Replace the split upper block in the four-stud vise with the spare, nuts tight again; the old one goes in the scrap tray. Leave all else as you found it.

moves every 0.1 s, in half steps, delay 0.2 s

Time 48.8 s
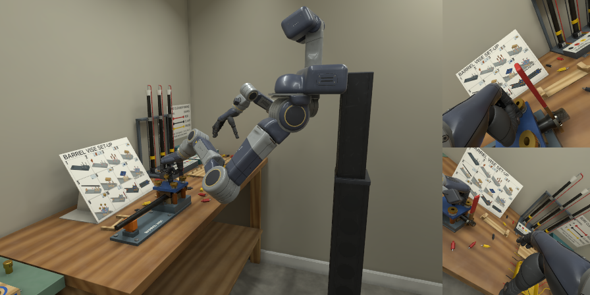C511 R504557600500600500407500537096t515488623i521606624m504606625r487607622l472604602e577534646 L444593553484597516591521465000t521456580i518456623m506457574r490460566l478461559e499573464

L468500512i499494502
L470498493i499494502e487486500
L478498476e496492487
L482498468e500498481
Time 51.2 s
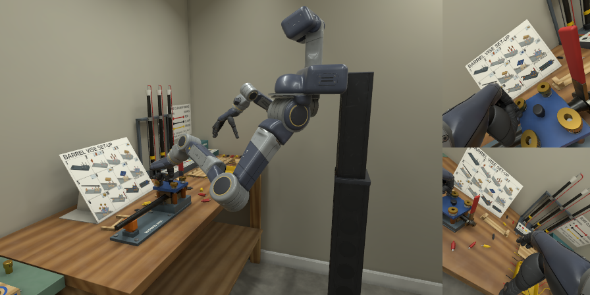C511 R504557600500600500407500537096t515488623i521606624m504606625r487607622l472604602e577534646 L437595536484597516592521466000t521456580i518457622m506457574r490460566l478461559e505575453

L471498515i499497501
L470498497i498493503
L474498477i498491504
L483498459i498490504e504496478
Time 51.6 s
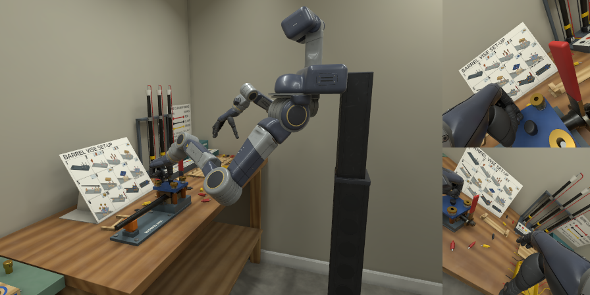C511 R504558601500600500407500537096t515488623i521606624m504606625r487607622l472604602e577534646 L434595543484598516591520465000t521456580i519462620m506457574r490460566l478461559e500573458

L493500445i498491503
L507502441i499497501
L528500464i501505499
L536498487i501507498
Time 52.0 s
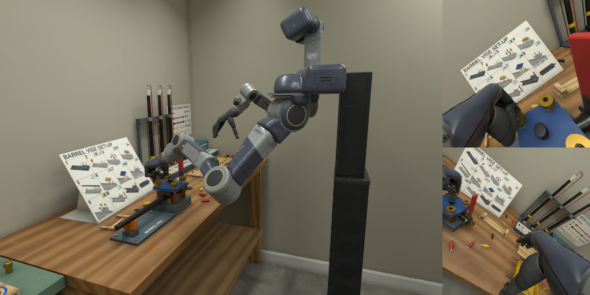C511 R504558602500600500407500537096t515488623i521606624m504606625r487607622l472604602e577534646 L430594541484597516591521465000t521456580i516446626m506457574r490460566l478461559e501572455

L533498511
L523498526i500500499
L510500539i500501500
L495500545
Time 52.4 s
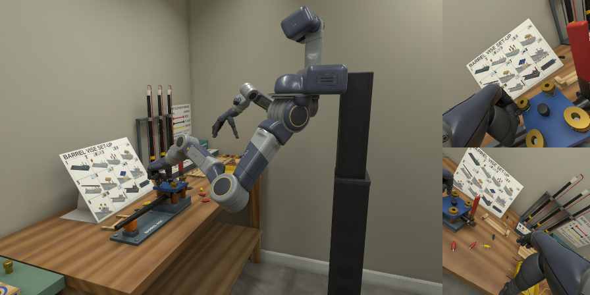C511 R504557599500600500407500537096t515488623i521606624m504606625r487607622l472604602e577534646 L435595533484597516592521466000t521456580i517450625m506457574r490460566l478461559e505575451

L480500538i499495502
L470500524e471478520
L466498504
L470498484i498493503
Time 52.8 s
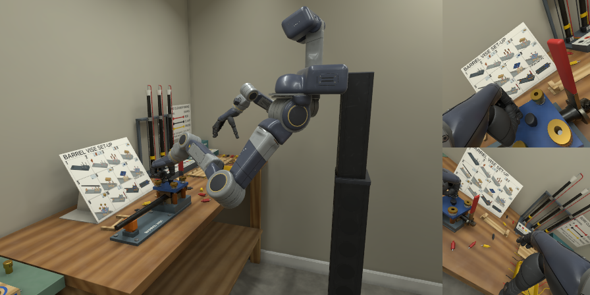C511 R504557600500600500407500537096t515488623i521606624m504606625r487607622l472604602e577534646 L436594542484598516591520465000t521456580i518459622m506457574r490460566l478461559e502574457

L481498466i499495502
L491498452
L508500451
L523500461i501509497
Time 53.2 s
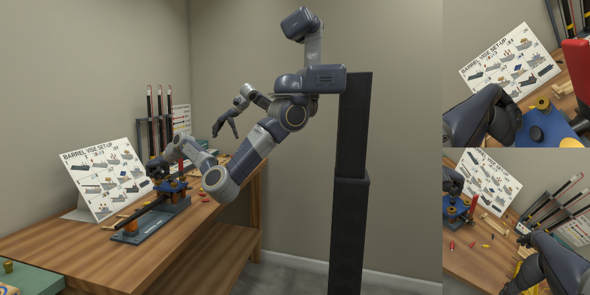C511 R504558601500600500407500537096t515488623i521606624m504606625r487607622l472604602e577534646 L431594542484597516591521465000t521456580i517449626m506457574r490460566l478461559e499572457

L531500478i501510497
L535498497i502513496
L529498518i501508497e497500505
L516500533i500502499
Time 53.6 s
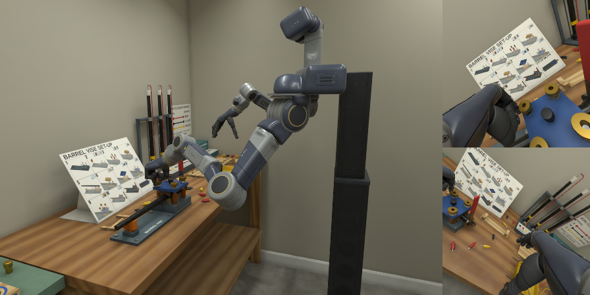C511 R503557600500600500407500537096t515488623i521606624m504606625r487607622l472604602e577534646 L432594534484597516592521466000t521456580i516446626m506457574r490460566l478461559e505575452

L499500538i500501500
L487500538
L475498527i499496502
L468498512i499492503
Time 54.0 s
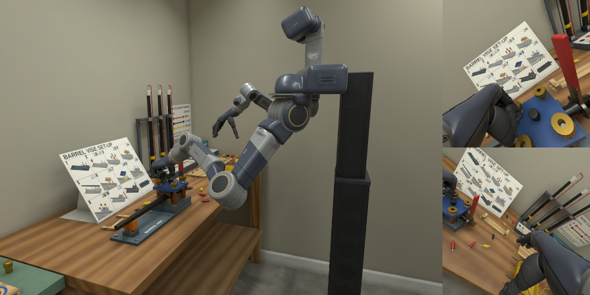C511 R504557600500600500407500537096t515488623i521606624m504606625r487607622l472604602e577534646 L437594539484597516591520465000t521456580i519460621m506457574r490460566l478461559e503574454

L468498491i498491503
L475498474i499492502
L487498458i499495501
L500498448i499495501
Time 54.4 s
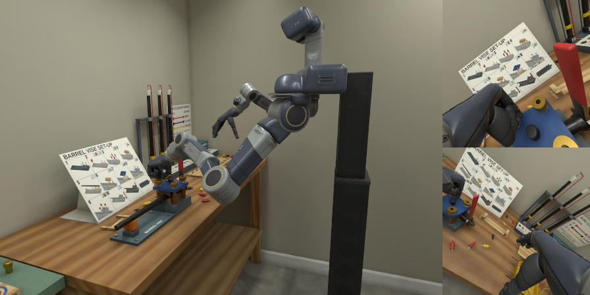C511 R504558601500600500407500537096t515488623i521606624m504606625r487607622l472604602e577534646 L432594544484598516591520465000t521457580i518455623m506457574r490460566l478461559e499572458

L516500451e522508470
L531500465i500502499e522510476
L538500488i500503499e517510488
L535498510i500504499
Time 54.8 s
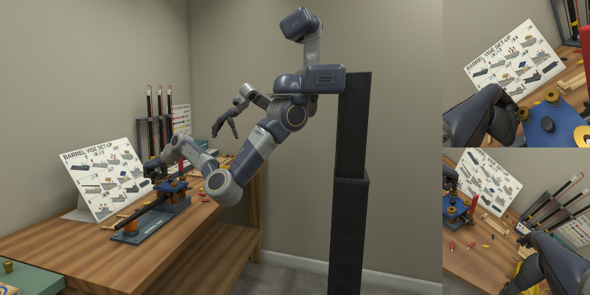C511 R503558600500600500407500537096t515488623i521606624m504606625r487607622l472604602e577534646 L430594536484597516592521466000t521456580i516445626m506457574r490460566l478461559e502573453

L519498528i500502499
L509500541i500501499
L495500544i500498501
L480500536i499493503
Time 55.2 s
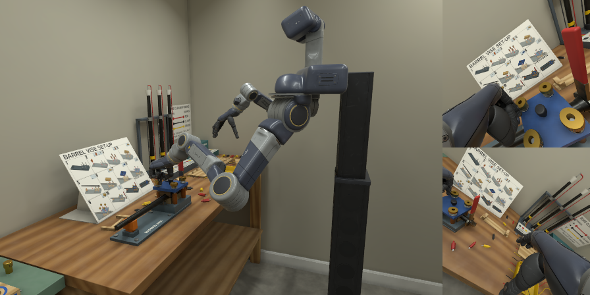C511 R504557600500600500407500537096t515488623i521606624m504606625r487607622l472604602e577534646 L437594535484597515592521466000t521456580i518455623m506457574r490460566l478461559e505575452

L468500518i498492503
L466500500i499494502
L473498481i499496501
L482496464
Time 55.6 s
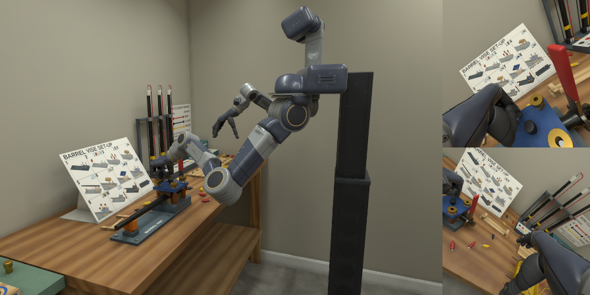C511 R504558601500600500407500537096t515488623i521606624m504606625r487607622l472604602e577534646 L435594543484598516591520465000t521456580i518456623m506457574r490460566l478461559e500572458

L495498451i499495501
L507500448i499498500e518506469
L514500464
hold
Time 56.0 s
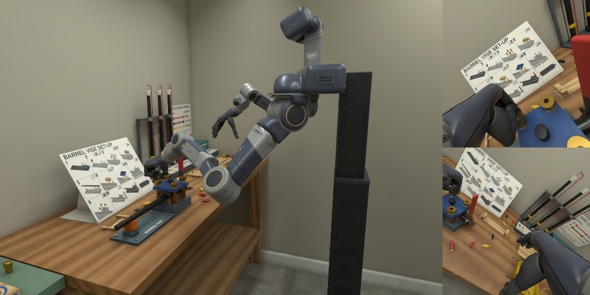C511 R504558601500600500407500537096t515488623i521606624m504606625r487607622l472604602e577534646 L430594540484597516591521465000t521456580i516446626m506457574r490460566l478461559e500572456

Li500504499
Li500504499
Li501505498
L507498502i501506498
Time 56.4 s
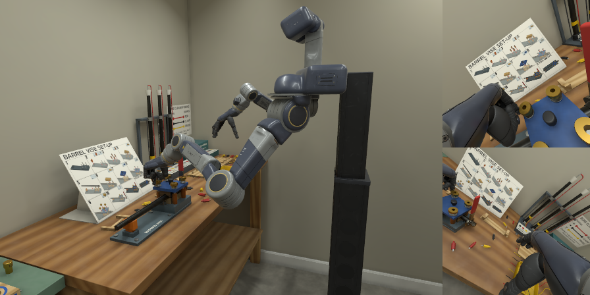C511 R504557600500600500407500537096t515488623i521606624m504606625r487607622l472604602e577534646 L431594534484597516592521466000t521456580i516448626m506457574r490460566l478461559e502573452

L520498496
L532498494i501507498
L534498508i501509497
L528498523i501506498
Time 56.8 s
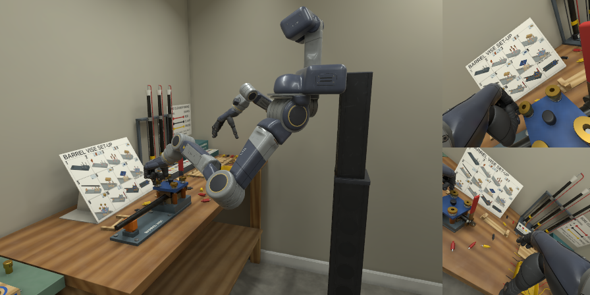C511 R503558600500600500407500537096t515488623i521606624m504606625r487607622l472604602e577534646 L432594534484597515592521466000t521456580i516448626m506457574r490460566l478461559e503574452

L513498536i500503499
L497500539i500499500
L482498535
L472498524i499495502
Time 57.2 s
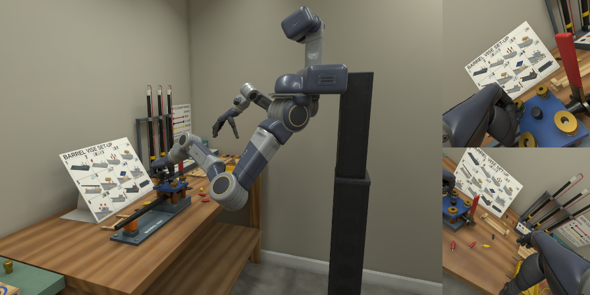C511 R504557600500600500407500537096t515488623i521606624m504606625r487607622l472604602e577534646 L437594537484597516591521465000t521456580i518458622m506457574r490460566l478461559e504575454

L468498504i499494502e479482507
L470498484i499494502
L480498469i499497501
L489496453i499497501
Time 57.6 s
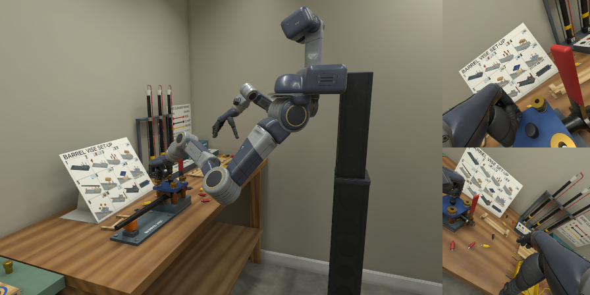C511 R504558601500600500407500537096t515488623i521606624m504606625r487607622l472604602e577534646 L433594544484598516591520465000t521457580i518456623m506457574r490460566l478461559e499572458

L504498446i499498500
L524500457
L535500477i500504499
L535498499i500503499
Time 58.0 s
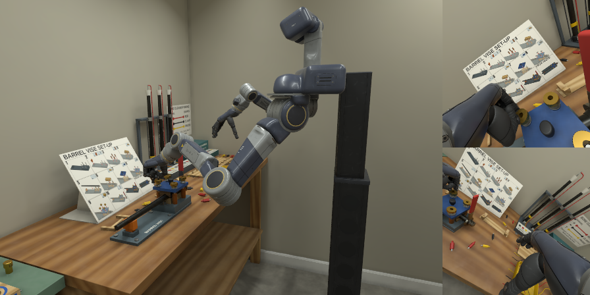C511 R503558601500600500407500537096t515488623i521606624m504606625r487607622l472604602e577534646 L430593537484597515592521465000t521456580i516446626m506457574r490460566l478461559e501572454

L526500517i500501500
L515500529
L501500537i500499500e477488520
L488500535i499498501
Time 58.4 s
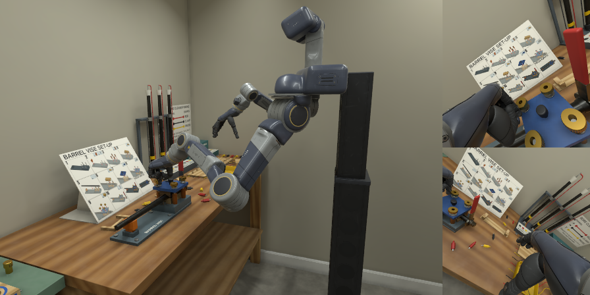C511 R504557600500600500407500537096t515488623i521606624m504606625r487607622l472604602e577534646 L436593535484597516592521465000t521456580i518455624m506457574r490460566l478461559e505575452

L475498527i499498501
L468498510i499497501
L470498493i499495502
L478498476
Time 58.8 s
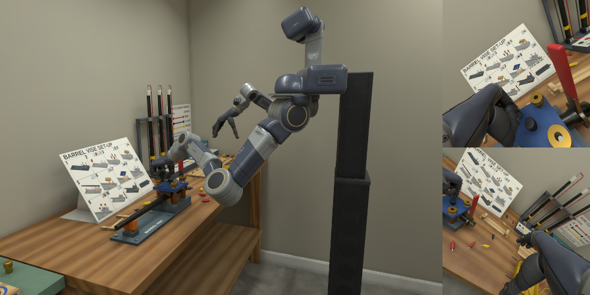C511 R504558600500600500407500537096t515488623i521606624m504606625r487607622l472604602e577534646 L436594542484598516591520465000t521457580i518457623m506457574r490460566l478461559e500573457

L487498460i499496501
L500498454i500499500
L518500459
L530502468i500503499
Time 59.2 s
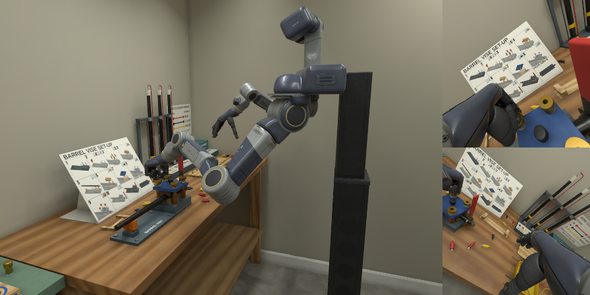C511 R504558601500600500407500537096t515488623i521606624m504606625r487607622l472604602e577534646 L430593540484597516591521465000t521456580i516447626m506457574r490460566l478461559e500572456

L529500478i500504499e519508481
L528502483i500501500e520506483
L538504480i500501500e528516483
L549504476i500501500e539524484
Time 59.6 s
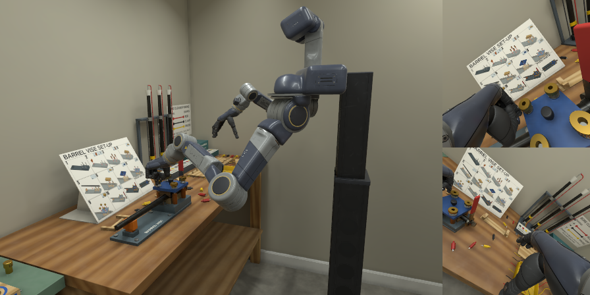C511 R504557600500600500407500537096t515488623i521606624m504606625r487607622l472604602e577534646 L434593533484597516591521465000t521456580i517452624m506457574r490460566l478461559e505575451

L555504476e544524486
L557504480
L560502492i500499500
L556500505
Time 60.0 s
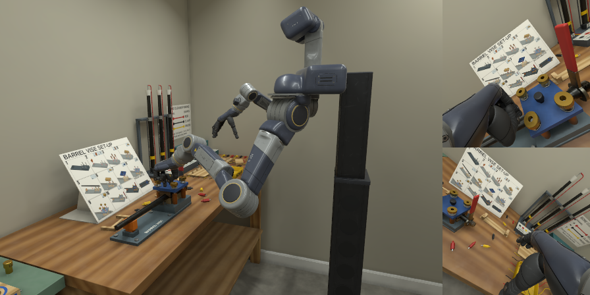C511 R504557600500600500407500537096t515488623i521606624m504606625r487607622l472604602e577534646 L443594528484597516591521465000t521456580i517453624m506457574r490460566l478461559e513579447

L539500523i500499500
L519500540i500498501
L497500545i500498501
L480500538
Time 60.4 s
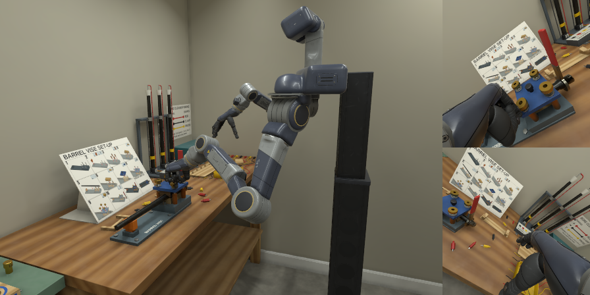C511 R504557600500600500407500537096t515488623i521606624m504606625r487607622l472604602e577534646 L453595527483597516592521466000t521456580i518454624m506457574r490460566l478461559e521584448

L469500522i499495502e461482510
L465498503i498493503
L469498482i498492503
L478498465i498492502
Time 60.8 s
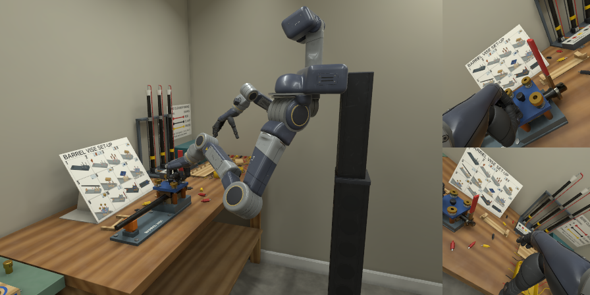C511 R504558601500600500407500537096t515488623i521606624m504606625r487607622l472604602e577534646 L452595536484598516591520465000t521456580i518458623m506457574r490460566l478461559e513581452

L493498452i499494502
L508498453
L522498464i501506498
L532498482i501507498
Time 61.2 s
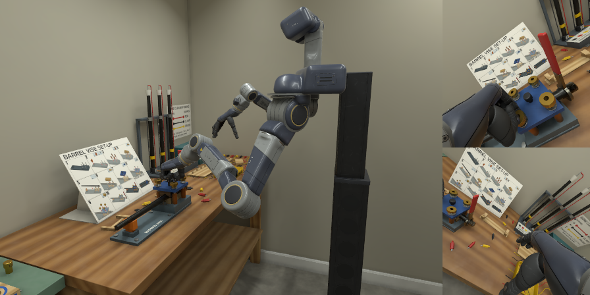C511 R504558601500600500407500537096t515488623i521606624m504606625r487607622l472604602e577534646 L448595533484597516591521465000t521456580i516445626m506457574r490460566l478461559e514581450

L532500502i501507498e512506498
L526500521i501506499
L516498537i501506499
L507498550
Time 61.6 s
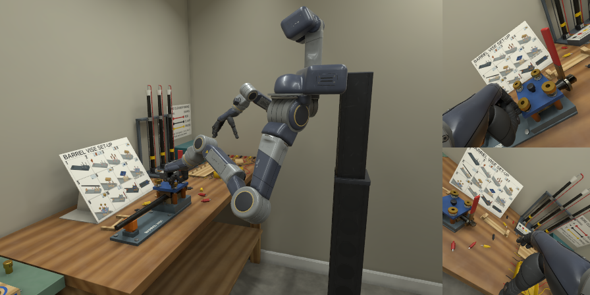C511 R504557600500600500407500537096t515488623i521606624m504606625r487607622l472604602e577534646 L452595526484597516592521466000t521456580i516447626m506457574r490460566l478461559e521584447

L487498546
L473500534i499495502
L466500511i499493503
L467500489
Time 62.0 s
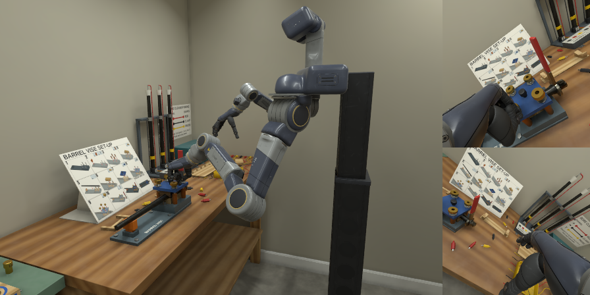C511 R504557600500600500407500537096t515488623i521606624m504606625r487607622l472604602e577534646 L454594534484598516591520465000t521456580i519459622m506457574r490460566l478461559e516583451

L478498471i499494502
L488498456i498493502e512496477
L503498451
L516498457i499501500
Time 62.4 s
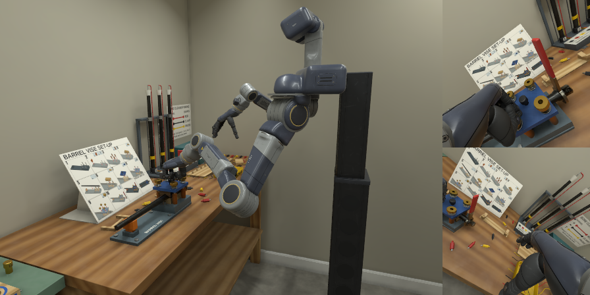C511 R504558601500600500407500537096t515488623i521606624m504606625r487607622l472604602e577534646 L448594535484597516591521465000t521456580i517450625m506457574r490460566l478461559e513581452

L516498478i500505499
Li501506498
Li501507498
hold
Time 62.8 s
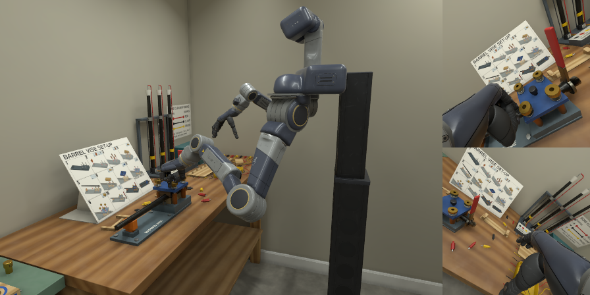C511 R504557600500600500407500537096t515488623i521606624m504606625r487607622l472604602e577534646 L449594527484597516592521466000t521456580i516445626m506457574r490460566l478461559e518582447

Li500503499
L511500501i500503499
L525500499i500503499
L531500505
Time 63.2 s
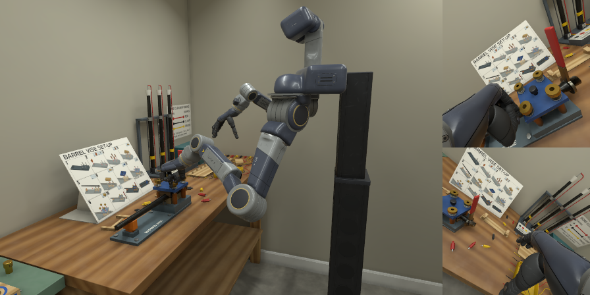C511 R503558600500600500407500537096t515488623i521606624m504606625r487607622l472604602e577534646 L449594527484597516592521466000t521456580i517451625m506457574r490460566l478461559e518582447

L529498518
L516498533
L503498543
L487498540i499498501
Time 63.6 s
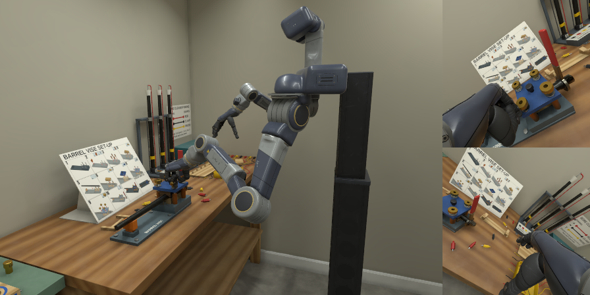C511 R504557600500600500407500537096t515488623i521606624m504606625r487607622l472604602e577534646 L454594527484597515592521466000t521456580i518455624m506457574r490460566l478461559e521584448

L474498529i499497501
L466498513i499496502
L468498491e482486495
L475498472i499494502e495492485
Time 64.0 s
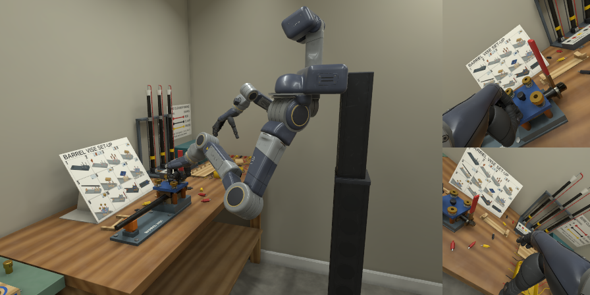C511 R504557601500600500407500537096t515488623i521606624m504606625r487607622l472604602e577534646 L453594536484598516591520465000t521456580i519460622m506457574r490460566l478461559e514582453

L486498456i499495502e512500479
L498500446i499495501e526506477
L515500449i499500500e535510478
L532500467i500505499e532512488
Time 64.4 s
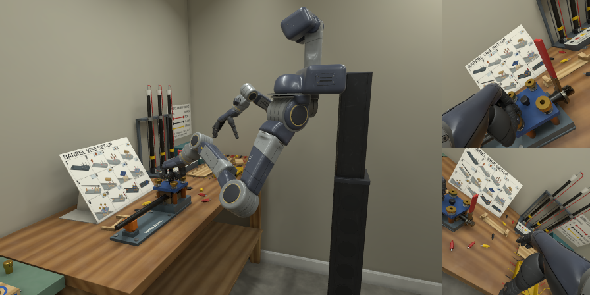C511 R504558601500600500407500537096t515488623i521606624m504606625r487607622l472604602e577534646 L448594534484597516591521465000t521456580i517448626m506457574r490460566l478461559e513581451

L537498491i500506498
L531498513i501507498
L520500529i501506498
L507500542i500505499
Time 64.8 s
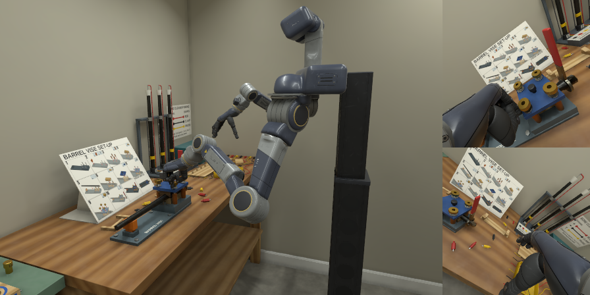C511 R504557599500600500407500537096t515488623i521606624m504606625r487607622l472604602e577534646 L452594526484597516592521466000t521456580i516448626m506457574r490460566l478461559e520583447

L490500543
L479500534i499496502
L470498518i498492503
L466498498i498492503
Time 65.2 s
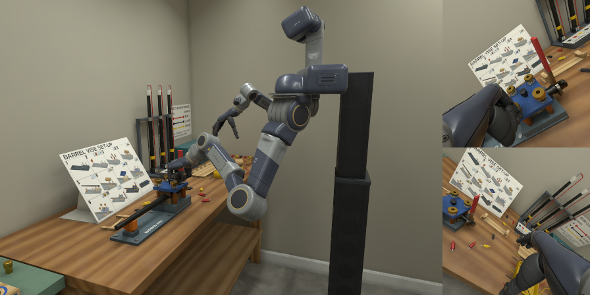C511 R504557600500600500407500537096t515488623i521606624m504606625r487607622l472604602e577534646 L454594533484598516591520465000t521457580i518459622m506457574r490460566l478461559e517583451

L470498478
L482498462i498493502e506496479
L495498451
L513498454i500501500
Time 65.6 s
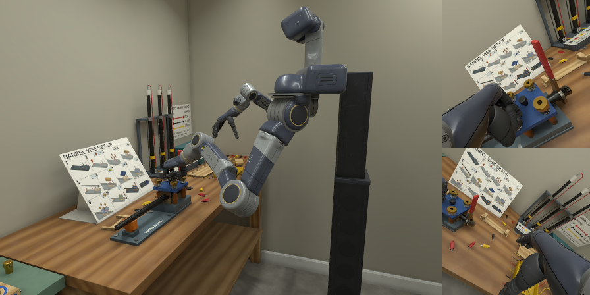C511 R504558601500600500407500537096t515488623i521606624m504606625r487607622l472604602e577534646 L449594536484597516591520465000t521456580i517451625m506457574r490460566l478461559e512581453

L529500466i500502499
L535500485i500505498
L533498506i501507498
L524498524
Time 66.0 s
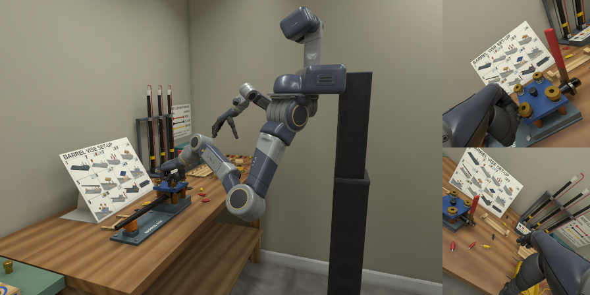C511 R503557600500600500407500537096t515488623i521606624m504606625r487607622l472604602e577534646 L449594527484597516592521466000t521456580i516445627m506457574r490460566l478461559e518583448

L511500536
L496500541i499499500
L480498538i499496501
L470498524i499494502e461480510
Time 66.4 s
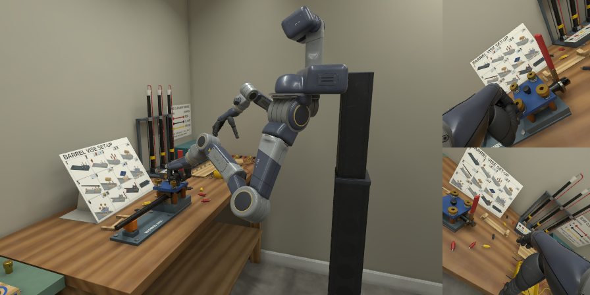C511 R504557600500600500407500537096t515488623i521606624m504606625r487607622l472604602e577534646 L455594530484597516592521465000t521456580i518456623m506457574r490460566l478461559e519584450

L466498504i498492503
L470498484i498492503
L480498469i499496501
L493498458i499499500
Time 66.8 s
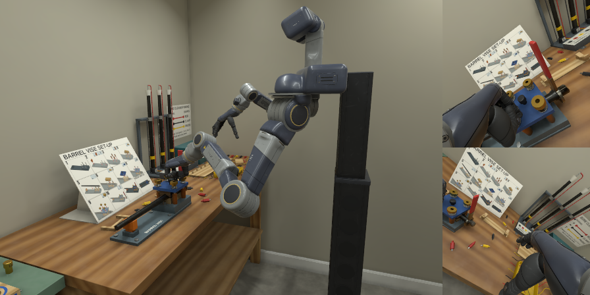C511 R504558601500600500407500537096t515488623i521606624m504606625r487607622l472604602e577534646 L450594537484598516591520465000t521457580i518455624m506457574r490460566l478461559e512581453

L512498457
L527498464i500504499
L534500483i500505499
L534500502i500504499
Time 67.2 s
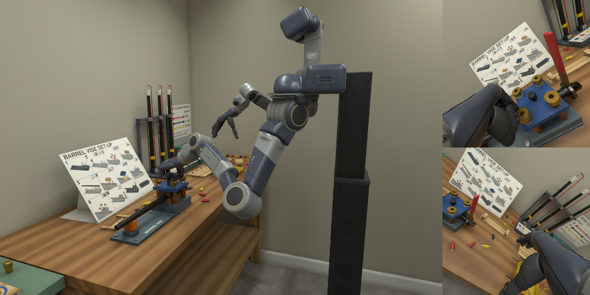C511 R503558600500600500407500537096t515488623i521606624m504606625r487607622l472604602e577534646 L447593529484597516592521466000t521456580i516446626m506457574r490460566l478461559e516582449

L526498517i500503499e497502505
L514500531
L499500538
L485498534
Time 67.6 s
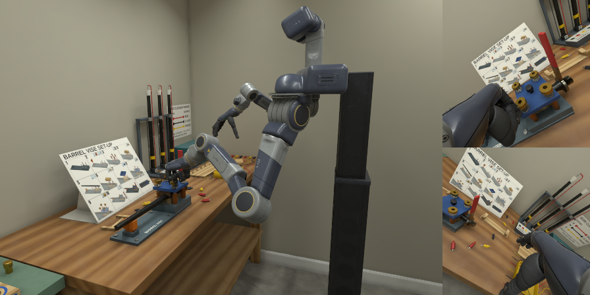C511 R504557600500600500407500537096t515488623i521606624m504606625r487607622l472604602e577534646 L454593528484597516591521465000t521456580i518454624m506457574r490460566l478461559e520584449

L474498525
L467498508i499495502
L470500491i499495502
L477498474i499496501
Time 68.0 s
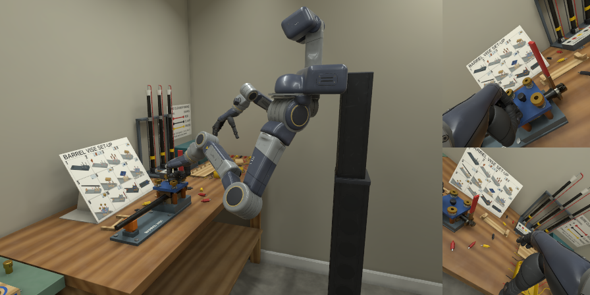C511 R504558601500600500407500537096t515488623i521606624m504606625r487607622l472604602e577534646 L452593536484598515591520465000t521456580i518456623m506457574r490460566l478461559e514582453

L492498461
L505498456i500501500e524504476
L522500462i500504499e529506478
L534500475
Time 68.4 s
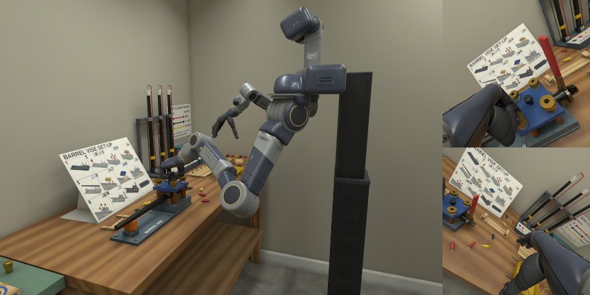C511 R503558601500600500407500537096t515488623i521606624m504606625r487607622l472604602e577534646 L447593533484597516591521465000t521456580i516447626m506457574r490460566l478461559e514581451

L536500493i500504499
L532498509i501505499
L529494512
L522484510
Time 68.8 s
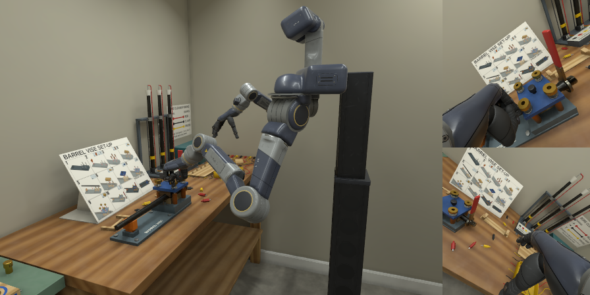C511 R504557600500600500407500537096t515488623i521606624m504606625r487607622l472604602e577534646 L452593526484597516591521465000t521456580i517450625m506457574r490460566l478461559e520584448

L508468504i500499500
L500464500
L502480499
L502494499i500502500
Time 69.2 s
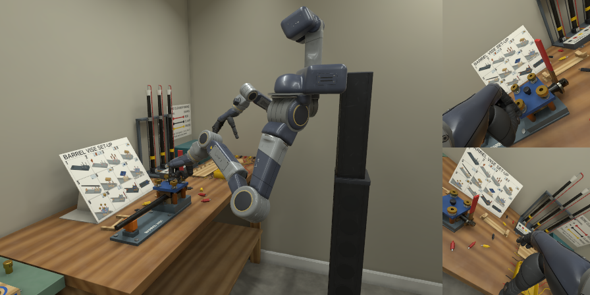C511 R504558600500600500407500537096t515488623i521606624m504606625r487607622l472604602e577534646 L456590529484597516591521465000t521456580i518453624m506457574r490460566l478461559e519584449

hold
Li500501500
L494498502494506495500i500498501
L480492508483518485500
